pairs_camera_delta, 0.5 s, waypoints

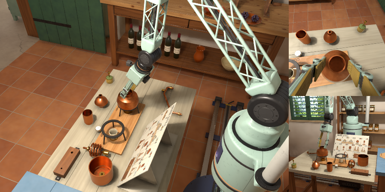R -93 -30 1466, -35 48 80, 58 -55 59, 76. Camera 1195, 3 -71 -70

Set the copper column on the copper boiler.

position x=+14 y=-29 z=-45
